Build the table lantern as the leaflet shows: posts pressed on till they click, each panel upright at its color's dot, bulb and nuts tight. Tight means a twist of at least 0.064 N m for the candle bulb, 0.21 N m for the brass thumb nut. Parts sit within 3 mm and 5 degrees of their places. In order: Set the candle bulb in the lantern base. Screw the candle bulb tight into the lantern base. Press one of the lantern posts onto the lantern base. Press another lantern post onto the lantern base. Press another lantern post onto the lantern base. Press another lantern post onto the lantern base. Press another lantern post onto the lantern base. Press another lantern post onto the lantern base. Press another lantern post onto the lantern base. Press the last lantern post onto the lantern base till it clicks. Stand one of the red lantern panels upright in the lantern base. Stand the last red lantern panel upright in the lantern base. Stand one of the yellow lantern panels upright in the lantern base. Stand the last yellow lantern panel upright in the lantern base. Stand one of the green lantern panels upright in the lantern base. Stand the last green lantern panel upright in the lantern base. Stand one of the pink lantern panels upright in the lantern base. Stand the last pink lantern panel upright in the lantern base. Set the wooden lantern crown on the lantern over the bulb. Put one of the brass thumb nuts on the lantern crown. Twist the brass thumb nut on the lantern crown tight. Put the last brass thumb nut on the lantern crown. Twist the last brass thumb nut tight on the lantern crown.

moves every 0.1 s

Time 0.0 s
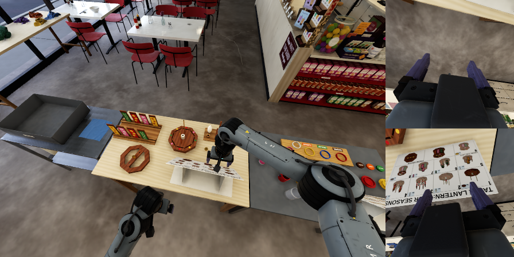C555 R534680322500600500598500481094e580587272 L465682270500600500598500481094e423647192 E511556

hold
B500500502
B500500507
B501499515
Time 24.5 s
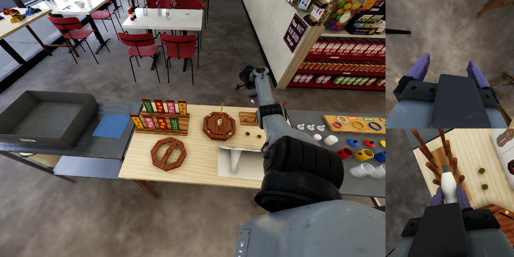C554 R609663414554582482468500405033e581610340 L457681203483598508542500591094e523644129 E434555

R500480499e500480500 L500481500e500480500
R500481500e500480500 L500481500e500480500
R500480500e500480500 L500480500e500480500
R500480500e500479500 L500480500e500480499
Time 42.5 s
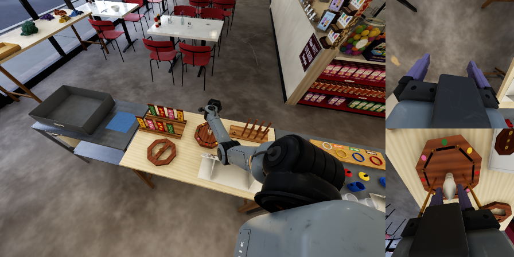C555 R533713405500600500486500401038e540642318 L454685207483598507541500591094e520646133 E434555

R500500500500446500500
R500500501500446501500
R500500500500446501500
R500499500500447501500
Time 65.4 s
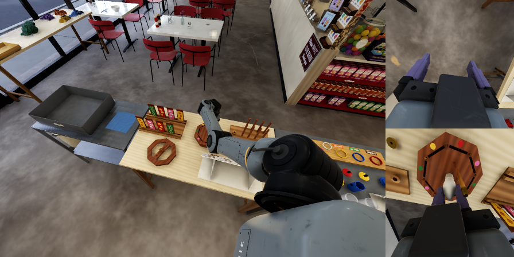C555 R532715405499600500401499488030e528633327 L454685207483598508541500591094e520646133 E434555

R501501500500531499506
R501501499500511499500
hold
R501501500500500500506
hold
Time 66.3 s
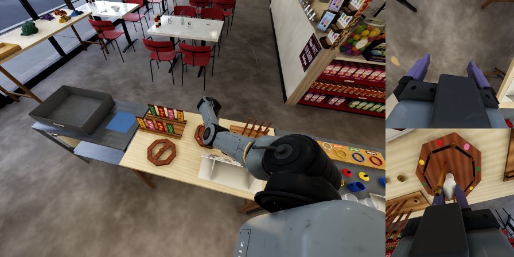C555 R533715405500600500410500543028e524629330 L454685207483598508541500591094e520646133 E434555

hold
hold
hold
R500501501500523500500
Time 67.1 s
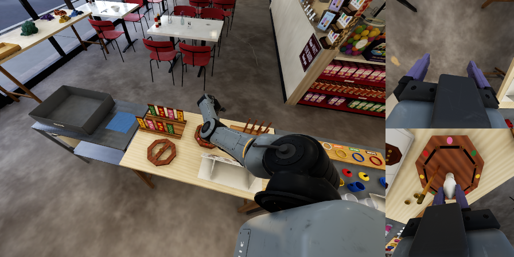C555 R533715405501600500438501579028e522624334 L454685207483598507541500591094e520646133 E434555

hold
hold
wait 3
R499502499501499501515
R499502499501499501510
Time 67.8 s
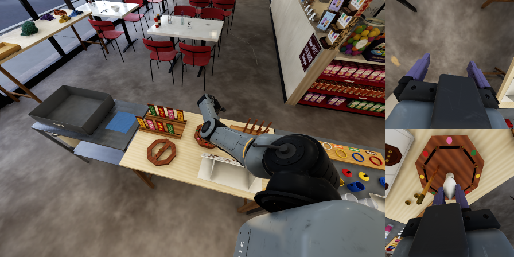C555 R533715405500600500439500579028e522624333 L454685207483598508541500591094e520646133 E434555

hold
hold
hold
R500500501500499500500
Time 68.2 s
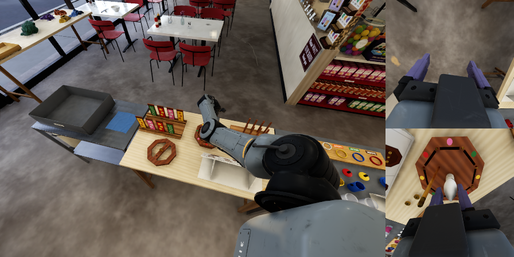C555 R532716405500600500438500579038e522625333 L454685206483598507541500591094e520646133 E434555

R501499502500488500500
R500499502500467500500
R500500500500453500500e508514490
R500500499500449500500
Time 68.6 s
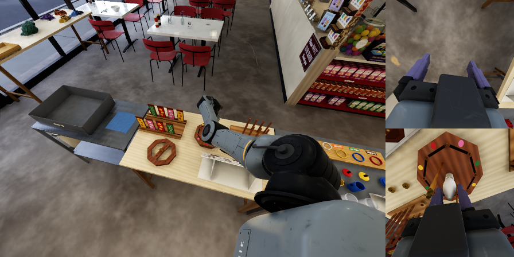C555 R533715405500600500411500545038e524628331 L454685207483598507541500591094e520646133 E434555

R500501499500449500500
R499501500500450500500
R500500500500450500500e514515487
R500500500500449501500
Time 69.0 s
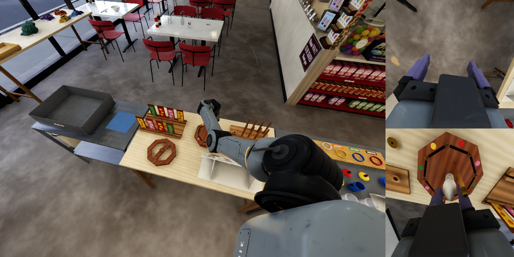C555 R532715405501600500405501470038e529634326 L454685207483598507541500591094e520646133 E434555

R500501500500461501500
R500500500500482500500
hold
hold
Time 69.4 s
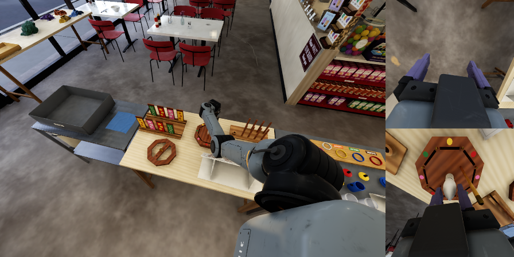C555 R533715405501600500422500438038e532637324 L454685207483598507541500591094e520646133 E434555

hold
R500500500500500501496
hold
hold
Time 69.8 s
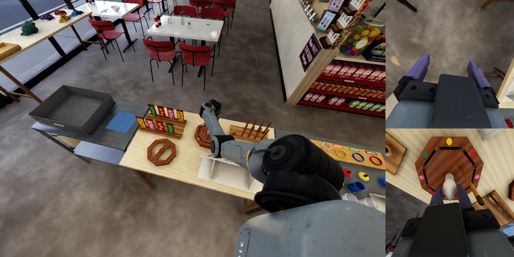C555 R533715405500600500422500438038e532637324 L454685207483598507541500591094e520646133 E434555

hold
hold
R500500500500500500496
hold
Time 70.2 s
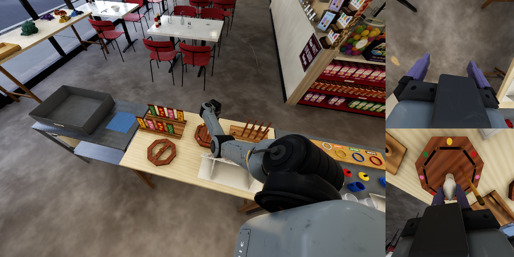C555 R533715405500600500422500438030e532637324 L454685207483598507541500591094e520646133 E434555

R500500500500500500496
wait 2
R500500500500513500500
R500500500500535500500
R500500500500537500500
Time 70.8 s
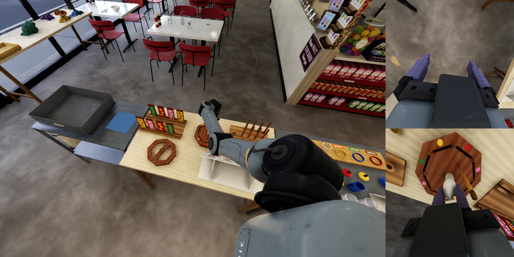C555 R532715405499600500406499466029e529635325 L454685207483598508541500591094e520646133 E434555

R500501500500519499496
R500501500500505499500
hold
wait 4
R501501500500524500500e496495505
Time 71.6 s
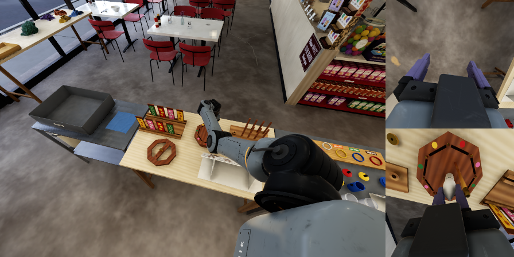C555 R532715405500600500403500475028e528633327 L454685207483598507541500591094e520646133 E434555

R501501500500543500500
R501501500500531500500
R501501500500511500500
hold
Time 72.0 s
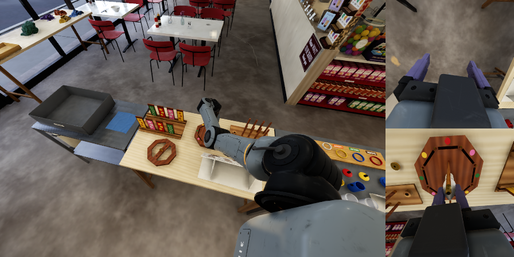C555 R532715405500600500401499516028e525630329 L454685207483598507541500591094e520646133 E434555

R500501499500501499506
hold
hold
R501501500500523500500
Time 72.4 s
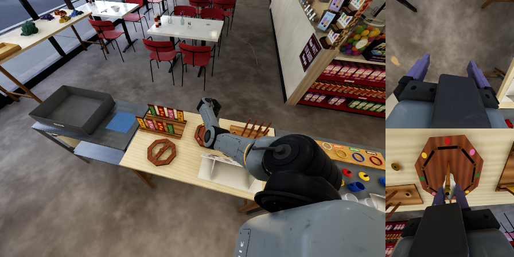C555 R532715405500600501401500516028e525630329 L454685207483598508541500591094e520646133 E434555

R501501500500543500500
R500501499499531500500
hold
R499501499500503500500
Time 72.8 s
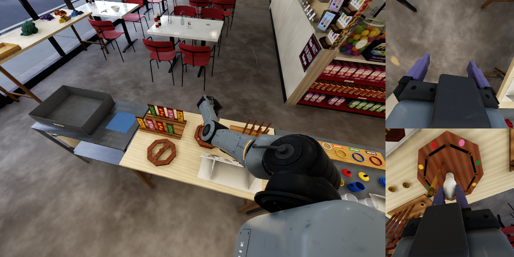C555 R533715405500600500416500554028e523626332 L454685207483598508541500591094e520646133 E434555

hold
hold
hold
R499501499500523501500
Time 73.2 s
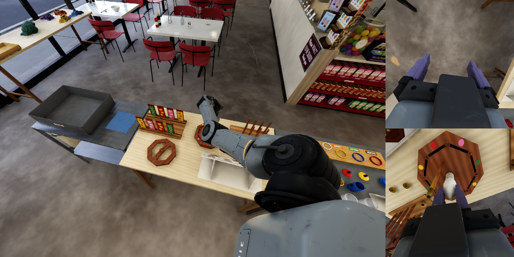C555 R533715405501600500419500559029e523626332 L454685207483598507541500591094e520646133 E434555

R499501499500543501500
R499501499500531500506
R498501499500511500500
R498501499500503501506
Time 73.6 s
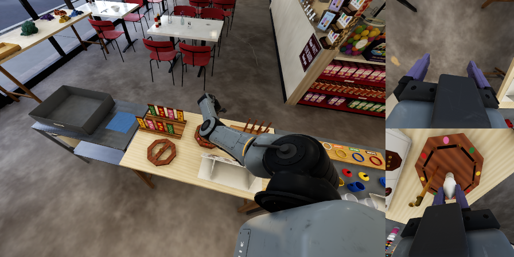C555 R533715405501600500446500584028e521623334 L455685207483598507541500591094e520646133 E434555

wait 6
R499501499500500500514
R499501499500500500510
hold
hold
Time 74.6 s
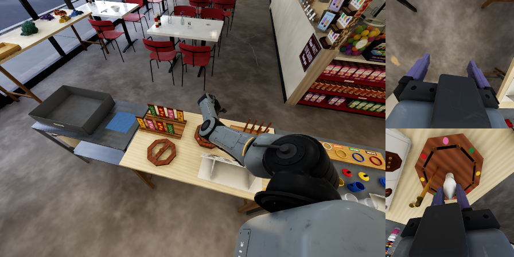C555 R533715405500600500446500584037e521623334 L454685207483598507541500591094e520646133 E434555

R499501500
hold
R501499501500488500500
R500500500500467500500
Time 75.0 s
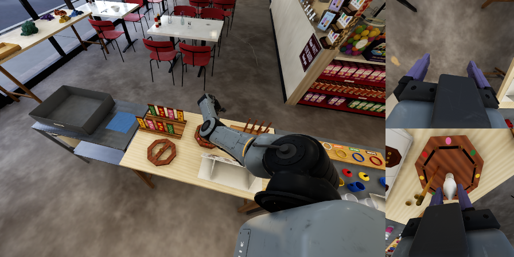C555 R533715405500600500434500575038e521624334 L454685207483598507541500591094e520646133 E434555

R500501500500454500500
R500500500500450500500e508514490
R500499500500449500500
R500501499500449500500
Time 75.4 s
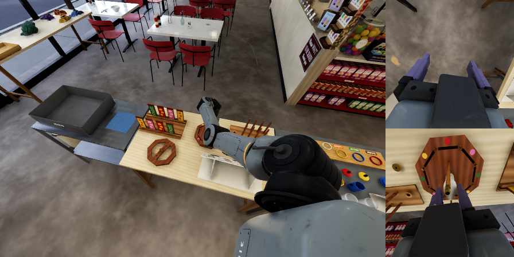C555 R533715405500600500400500508038e525629330 L454685206483598507541500591094e520646133 E434555

R500501500500450500500
R500500500500450500500e514516487
R500500500500461501500
R500501499500482501500
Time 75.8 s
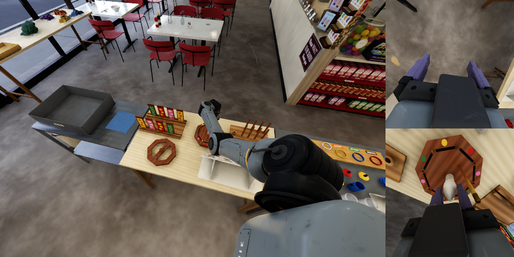C555 R533715405500600500415500447038e530635326 L455685206483598507541500591094e520646133 E434555

R499500501500496500500
hold
hold
R501500500500500500496
hold
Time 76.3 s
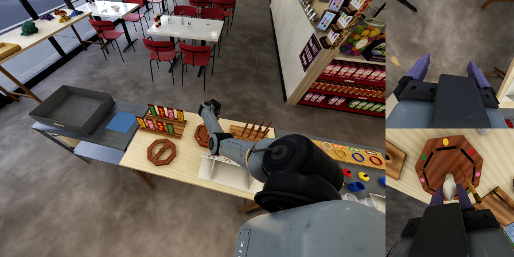C555 R532715405500600500416500446038e530635325 L454685207483598507541500591094e520646133 E434555

hold
hold
hold
R500500500500501500496
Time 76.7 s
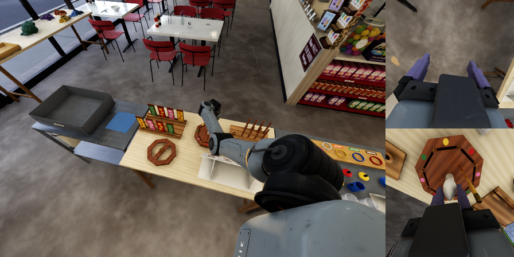C555 R533715405500600500416500446030e530635325 L454685207483598507541500591094e520646133 E434555

hold
R500500500500500500496
hold
hold
R500500500500512500500
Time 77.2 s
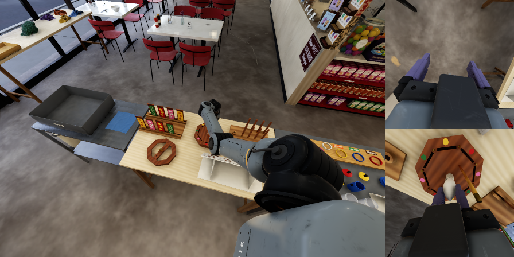C555 R533715405500600500416500446029e530635326 L454685207483598507541500591094e520646133 E434555

R500500500501534500500
R500500500500537500500
R501500500500520500496
hold
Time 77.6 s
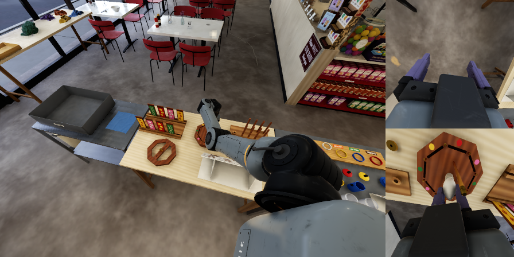C555 R532715405499600500401500484029e526632328 L454685207483598508541500591094e520646133 E434555

hold
hold
hold
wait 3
R501500500499523500500
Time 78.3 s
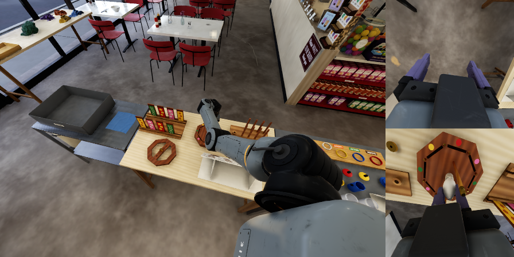C555 R532715405500600500401500489029e526632328 L454685207483598507541500591094e520646133 E434555

R501500500499543500500
R501501500500531499500
R501501499500511499500
hold
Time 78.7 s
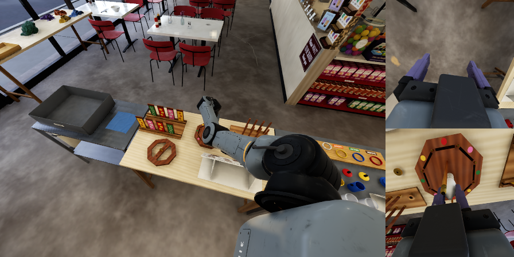C555 R533715405500600500403500526028e524628331 L454685207483598508541500591094e520646133 E434555

R500501499500500500506
R500501499500500500500
R500501499500504500500
R500501499500523500500e498496503
R500501500500540500500
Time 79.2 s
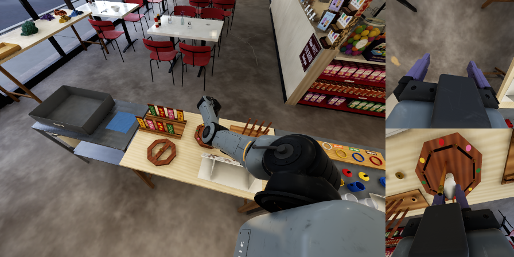C555 R533715405500600500408500540029e523627332 L454685207483598508541500591094e520646133 E434555

R500501499500530500500
R499501499500512500500
hold
hold
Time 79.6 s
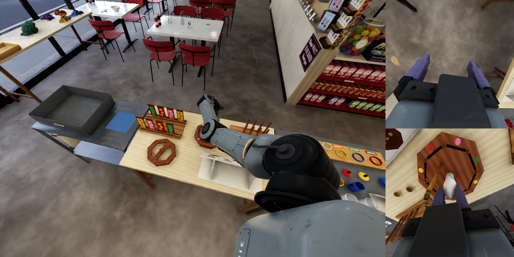C555 R533715405501600500422500563028e522625333 L454685207483598508541500591094e520646133 E434555

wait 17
R499501499500500501514
R499501499500500501512
hold
hold
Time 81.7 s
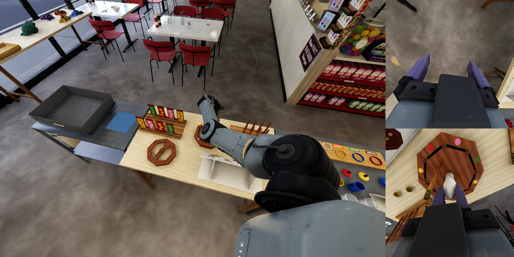C555 R533715405500600500422500563029e522625333 L454685207483598508541500591094e520646133 E434555

hold
R500500501
hold
hold
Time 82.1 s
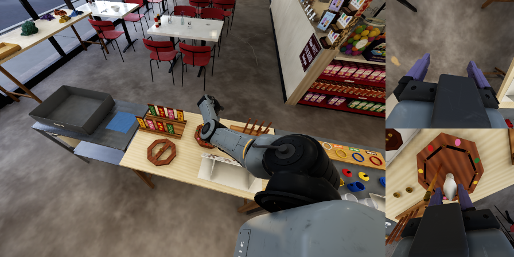C555 R533715405500600500422500563040e522625333 L454685207483598507541500591094e520646133 E434555

hold
R500489500
R500479500
R499472501
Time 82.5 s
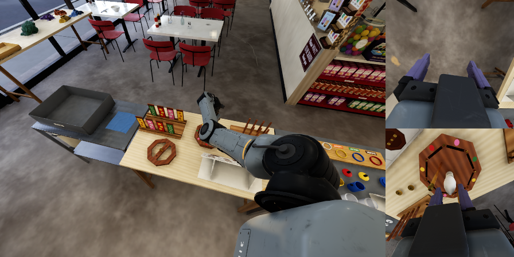C555 R533709405500600501422499563040e521625332 L454685207483598507541500591094e520646133 E434555

R500471500
R506480500
R513492501499497500500
R523500501499491499500e516505504
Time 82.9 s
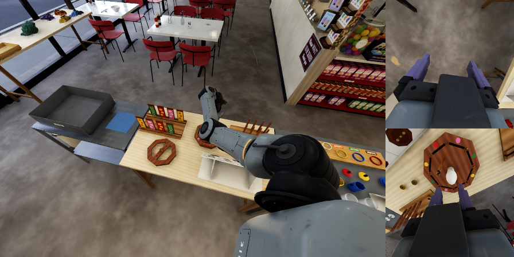C555 R536702406500600500420500560040e521624334 L454685207483598507541500591094e520646133 E434555

R532504502500485499500
R536505502500483500500
R536502502500482500500
R536501502500482500500
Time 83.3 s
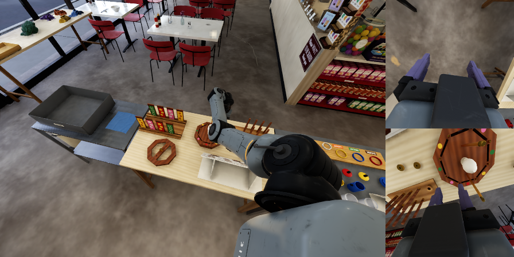C555 R552703406500600500407500536040e530627335 L454685207483598508541500591094e520646133 E434555

R536500501500482500500
R536499500500482500500
R536498500500483500500e526507499
R536498500500483500500e529511494
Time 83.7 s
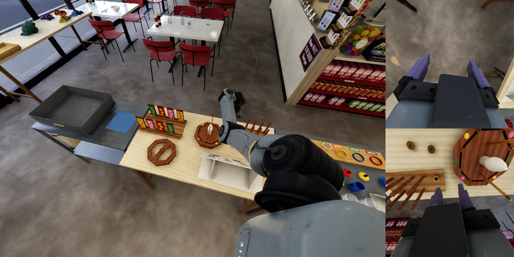C555 R568703406500600500401500510040e541630335 L454685207483598508541500591094e520646133 E434555

R536498499500482500500e531513490
R535498497500482500500e529512488
R535498496500482500500e525509490
R535500495500482500500
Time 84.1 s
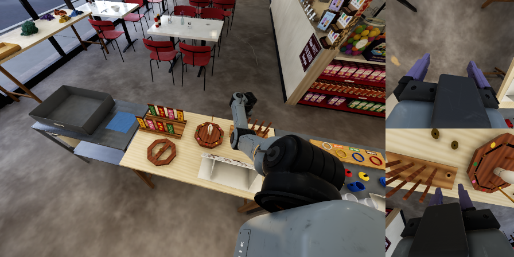C555 R584702405500600500402500482040e554635331 L454685207483598507541500591094e520646133 E434555

R535503496500484500500
R531507496500487500500
R526511496501491500500
R515518497501496500500
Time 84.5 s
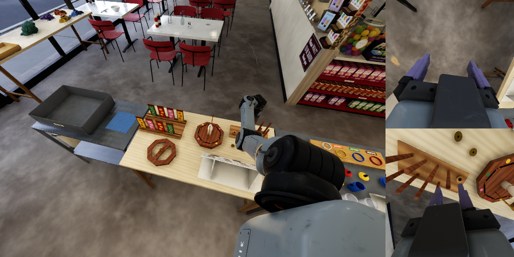C555 R597706403500600500406500465040e560635329 L455685207483598508541500591094e520646133 E434555

R505523499500499500500
R500524501
R500521501
R500512500
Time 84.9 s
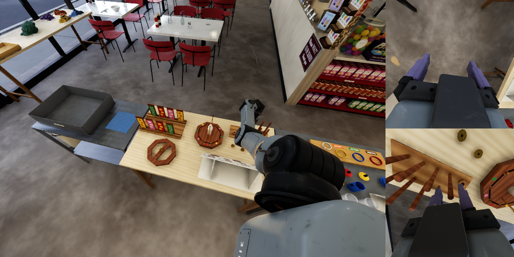C555 R597716403500600500407500464040e559633332 L454685207483598508541500591094e520646133 E434555

hold
hold
R500500500
R500501500500500500460
hold
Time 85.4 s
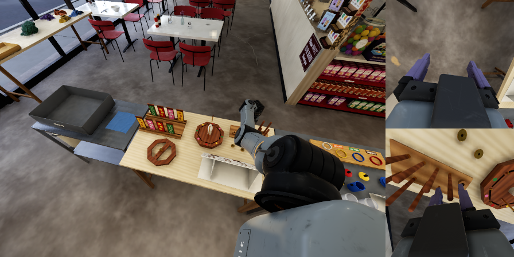C555 R597716403500600500407500464040e559633332 L454685207483598507541500591094e520646133 E434555

hold
R500499500
hold
hold
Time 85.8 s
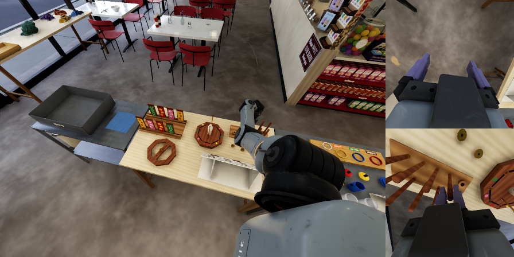C555 R597716403500600500407500465012e559633332 L454685207483598507541500591094e520646133 E434555

hold
hold
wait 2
R500491500
R499481501500499500500
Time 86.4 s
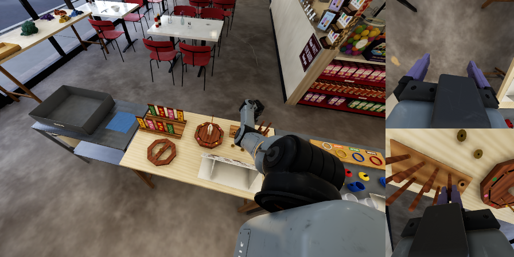C555 R597714403500600500407500464012e559633331 L454685206483598507541500591094e520646133 E434555

R491478505500497500500
R481479511500493500500
R470480517500488500500
R463481520500483500500
